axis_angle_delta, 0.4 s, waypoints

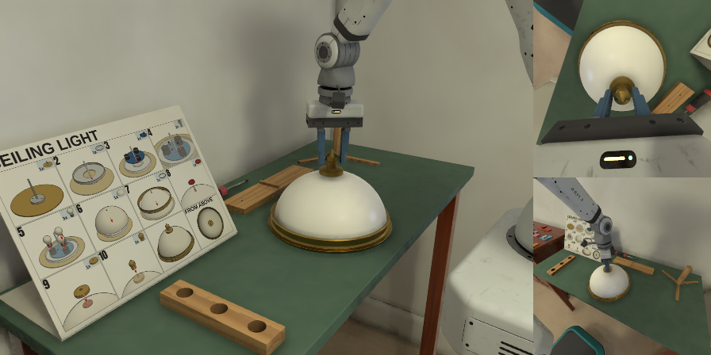R 524 -88 156, 1 0 -100, 74 67 0, 35. Base. Camera -10 744 497, 61 -70 -37, -76 -65 -1

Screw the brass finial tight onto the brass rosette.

position: 0.0 -0.1 -0.1; rotation: 0.00 0.00 1.00 49.2
base: 0.0 0.0 0.0
